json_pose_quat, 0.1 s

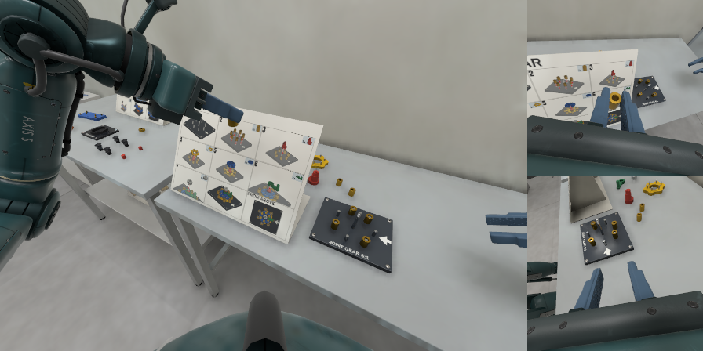R 327 -438 992, 46 67 -58, 82 -57 0, 38. L 428 57 1174, 50 -65 -57, -79 -61 0, 17. Base. Camera 114 0 1296, 77 0 -64, 0 -100 0
{"right": {"position": [0.327, -0.438, 0.992], "rotation": [0.213, -0.788, -0.412, -0.404], "gripper": 0.038}, "left": {"position": [0.428, 0.057, 1.174], "rotation": [0.205, 0.796, -0.389, 0.416], "gripper": 0.017}, "base": [0.000, 0.000, 0.000]}

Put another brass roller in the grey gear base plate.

{"left": {"gripper": 0.000}, "base": [-0.005, -0.025, 0.036]}
